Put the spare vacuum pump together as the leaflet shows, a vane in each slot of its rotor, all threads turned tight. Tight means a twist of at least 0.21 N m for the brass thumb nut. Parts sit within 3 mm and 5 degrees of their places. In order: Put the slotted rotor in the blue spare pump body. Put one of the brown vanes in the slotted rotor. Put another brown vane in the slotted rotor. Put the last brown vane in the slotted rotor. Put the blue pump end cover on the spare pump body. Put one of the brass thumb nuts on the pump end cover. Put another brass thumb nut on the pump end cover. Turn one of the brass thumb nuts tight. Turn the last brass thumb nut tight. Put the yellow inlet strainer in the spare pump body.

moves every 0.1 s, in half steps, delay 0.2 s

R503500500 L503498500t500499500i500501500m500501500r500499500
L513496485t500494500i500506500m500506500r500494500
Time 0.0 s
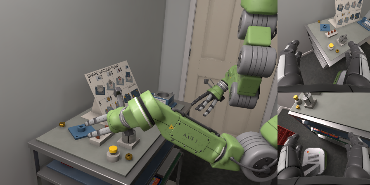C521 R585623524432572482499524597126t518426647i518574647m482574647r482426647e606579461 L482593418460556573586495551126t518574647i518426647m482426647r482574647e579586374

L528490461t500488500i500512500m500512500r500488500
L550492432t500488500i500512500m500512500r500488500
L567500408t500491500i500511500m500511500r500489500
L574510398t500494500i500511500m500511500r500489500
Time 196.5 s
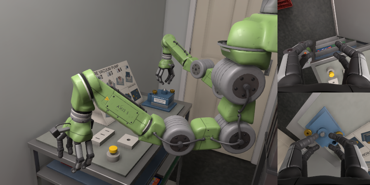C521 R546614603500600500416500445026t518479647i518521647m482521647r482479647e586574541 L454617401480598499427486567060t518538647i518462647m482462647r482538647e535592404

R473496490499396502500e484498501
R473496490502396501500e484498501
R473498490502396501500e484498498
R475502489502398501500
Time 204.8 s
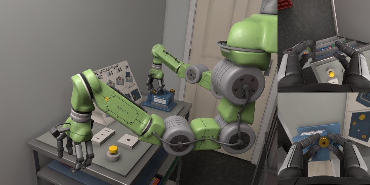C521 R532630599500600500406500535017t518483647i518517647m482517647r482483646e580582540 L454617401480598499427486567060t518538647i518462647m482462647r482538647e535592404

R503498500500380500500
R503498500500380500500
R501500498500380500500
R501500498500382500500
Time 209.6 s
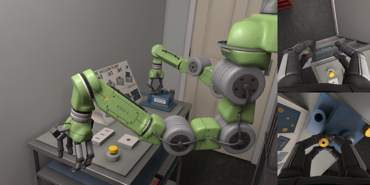C521 R533630599500600500600500507000t519493645i518509645m482505645r482495645e581571539 L454617401480598499427486567060t518538647i518462647m482462647r482538647e535592404

R500496497500500500500t499506497i500488495m500488494r500512494
Rt499500500i500496498m500498498r500503498
Rt499493502i500505501m500508501r500492501
R500496497502490501500t499491502i500507501m500511501r500488501
R501496498502452501500t499490501i500507501m500512501r500487501
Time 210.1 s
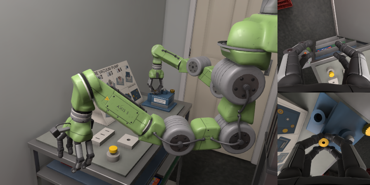C521 R533630599500600500600500506003t519491645i518511646m482507645r482494645e581571539 L454617401480598499427486567060t518538647i518462647m482462647r482538647e535592404

R501498498500410500500t499493501i500506501m500511501r500488501
R503500500498388499500t500498500m500505501r500496501
R503500500500384500500t500501500i500501500m500500501r500500501
R503500500500384500500i500499500m500498500r500502500
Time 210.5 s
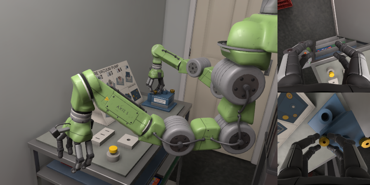C521 R532630599500600500583500556020t518482647i518518647m482519646r482481647e580573539 L454617401480598499427486567060t518538647i518462647m482462647r482538647e535592404

R502500497500386500500
R502498497500386500500
R501498498500384500500i500499500
R503498500500384500500
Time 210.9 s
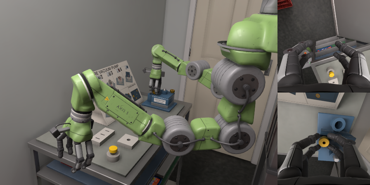C521 R532630599500600500514500599018t518483647i518517647m482517647r482483647e580577539 L454617401480598499427486567060t518538647i518462647m482462647r482538647e535592404

R501498498500384500500
R501498498500384500500
R501498498500384500500
R503498500500386500500
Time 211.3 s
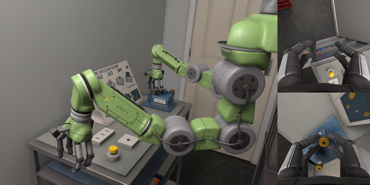C521 R532630599500600500436500576017t518483647i518517647m482517646r482483647e580580539 L454617401480598499427486567060t518538647i518462647m482462647r482538647e535592404

R503500500500386500500
R501500498500384500500
R501498498500384500500
R501498498500386500500
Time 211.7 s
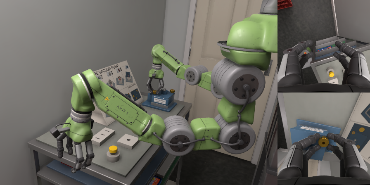C521 R532630599500600500400500493017t518483647i518517647m482517646r482483647e580584540 L454617401480598499427486567060t518538647i518462647m482462647r482538647e535592404

R503498500500386500500
R504498498500384500500
R502498497500384500500
R501498498500384500500
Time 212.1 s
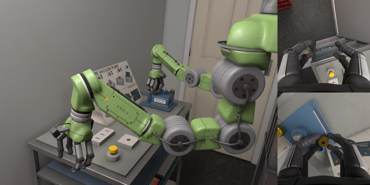C521 R533630599500600500430500428017t518483647i518517647m482517646r482483647e579587541 L454617401480598499427486567060t518538647i518462647m482462647r482538647e535592404

R501498498500386500500e496506502
R501500498500386500500
R501500498502384501500e496504502
R501498498502384501500e497500500
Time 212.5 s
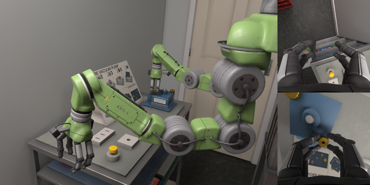C521 R532630599500600500516500401017t518483647i518517647m482517646r482483647e579589541 L454617401480598499427486567060t518538647i518462647m482462647r482538647e535592404

R502498497500384500500t500503500i500497500m500497500r500503500
R504498498500384500500t500505500i500495500m500495500r500505500
R503498500502392501500t500505500i500495500r500505500
R501498498502432501500t500499500i500495500m500495500r500505500
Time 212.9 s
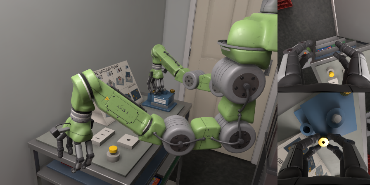C521 R532630599500600500578500438013t518486647i518515647m482515647r482485647e578591542 L454617401480598499427486567060t518538647i518462647m482462647r482538647e535592404

R501498498500474500500t500498500i500495500m500495500r500505500
Ri500500499m500495500r500505500
R501498498500508500500i500500499m500498500r500506500
R501498498500548500500m500500499r500507499
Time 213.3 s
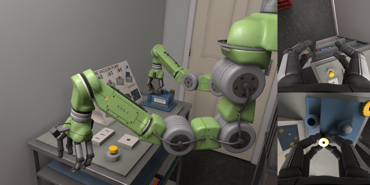C521 R533630599500600500594500465010t519485647i518512647m482511647r482489647e578592542 L454617401480598499427486567060t518538647i518462647m482462647r482538647e535592404

R501500498500590500500t500504499i500492498m500493497r500507497
R503500500500610500500t500509497i500485495m500487495r500511494
R504498498500614500500t500512495i500481492m500483492r500514491
R503498500500616500500r500514492
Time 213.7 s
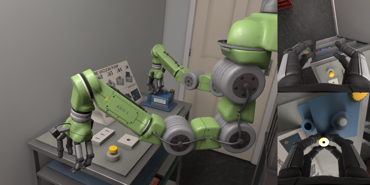C521 R532630599500600500555500416005t519488646i518509646m482507646r482494646e579589541 L454617401480598499427486567060t518538647i518462647m482462647r482538647e535592404

R503498500500616500500m500486493
R503496500500616500500
R503496500500616500500
R503496500500616500500
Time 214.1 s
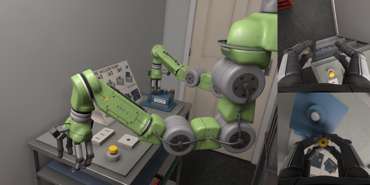C521 R532630599500600500484500401002t519489645i518508646m482506645r482494646e580585540 L454617401480598499427486567060t518538647i518462647m482462647r482538647e535592404

R504496498500616500500
R504496498500616500500
R504496498500616500500
R505496496500616500500
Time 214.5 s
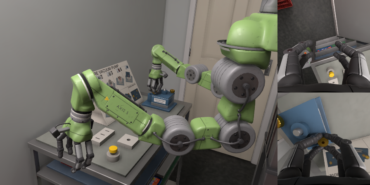C521 R532630599500600500411500455002t519490645i518508646m482506645r482494646e580580539 L454617401480598499427486567060t518538647i518462647m482462647r482538647e535592404

R504496495500614500500e500494500
R504496495500614500500
R504496495500616500500
R504496495500616500500
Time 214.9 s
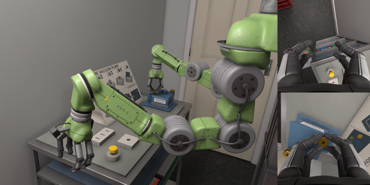C521 R532630600500600500407500536002t519490645i518508646m482506645r482494646e580577539 L454617401480598499427486567060t518538647i518462647m482462647r482538647e535593404

R502496494500616500500
R502496494500616500500
R502496494500616500500
R499496494500614500500
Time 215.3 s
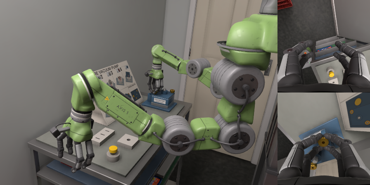C521 R533630600500600500455500589002t519490645i518508646m482506645r482494645e581572539 L454617401480598499427486567060t518538647i518462647m482462647r482538647e535592404

R499496494499614502500
R499496494500616503500
R499496494500616500500
R498496496500616500500
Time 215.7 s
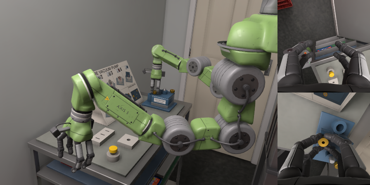C521 R533630599500600500545500589002t519490645i518508646m482506645r482494645e581571539 L454617401480598499427486567060t518538647i518462647m482462647r482538647e535592404

R498496496500616500500
R498496496500616500500
R498496496500608500500
R498496499502568501500
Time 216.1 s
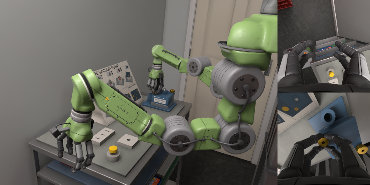C521 R533631599500600500593500536002t519490645i518508646m482506645r482494645e581571539 L454617401480598499427486567060t518538647i518462647m482462647r482538647e535592404

R498496499502526501500
hold
hold
R498496499499500502500t499507497m500487494r500513493
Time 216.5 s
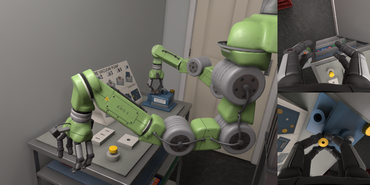C521 R533631599500600501600500506002t519490645i518508646m482506645r482494645e581571538 L454617401480598499427486567060t518538647i518462647m482462647r482538647e535592404

Rt499504498i500491496m500492496r500508496
Rt499498500i500501499m500503499r500497499
R498496499500490500500t499494501i500507501m500510501r500490501
R498496499500452500500t499494502i500508501m500511502r500489501
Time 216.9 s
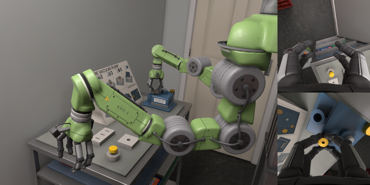C521 R533631599500600500600500505004t519489645i518509646m482507645r482493646e581571539 L454617401480598499427486567060t518538647i518462647m482462647r482538647e535592404

R500498497500410500500t500494502i500508501m500511502r500490502
R502500497500388500500t500498501r500495501
R503498500502384501500i500501500m500502500r500499500
R503498500500384500500m500499500
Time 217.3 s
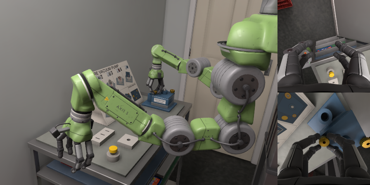C521 R532630599500600500577500564019t518483647i518518647m482519647r482482647e581573539 L454617401480598499427486567060t518538647i518462647m482462647r482538647e535592404

R502500497500384500500m500498500
R501498498500384500500i500499500r500501500
R501500498500384500500
R501498498500384500500
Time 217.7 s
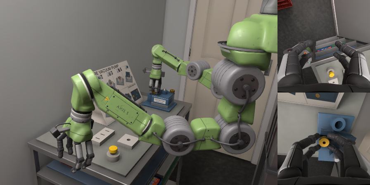C521 R532630599500600500515500599018t518483647i518517647m482517647r482483647e581577539 L454617401480598499427486567060t518538647i518462647m482462647r482538647e535592404

R503498500500384500500
R503498500500384500500
R503498500500386500500
R501498498500386500500
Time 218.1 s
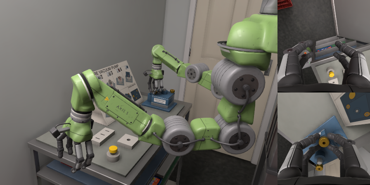C521 R532630599500600500428500570018t518483647i518517647m482517647r482484647e580581539 L454617401480598499427486567060t518538647i518462647m482462647r482538647e535592404

R501498498500384500500
R501500498500384500500
R501500498500384500500
R501498498500384500500
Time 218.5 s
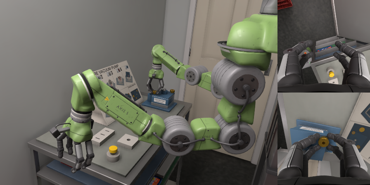C521 R532630599500600500400500504018t518483647i518517647m482517647r482484647e580584540 L454617401480598499427486567060t518538647i518462647m482462647r482538647e535592404

R501498498500384500500
R504498498500384500500
R502498497500386500500
R501498498500386500500
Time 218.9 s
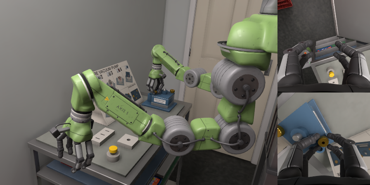C521 R532630599500600500430500428018t518483647i518517647m482517647r482484647e579588541 L454617401480598499427486567060t518538647i518462647m482462647r482538647e535592404

R501498498500384500500
R503500500502384501500e499504502
R503498500502384501500
R502498497500384500500
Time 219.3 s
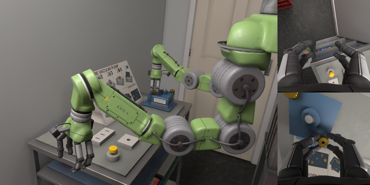C521 R532630599500600500506500400018t518483647i518517647m482517647r482484647e579590541 L454617401480598499427486567060t518538647i518462647m482462647r482538647e535592404

R502498497500384500500t500504500i500497500m500497500r500503500
R501498498502386501500t500506500i500495500m500495500r500505500
R501500498502392501500t500506500i500495500m500495500r500505500
R501498498500430500500i500495500m500495500r500505500
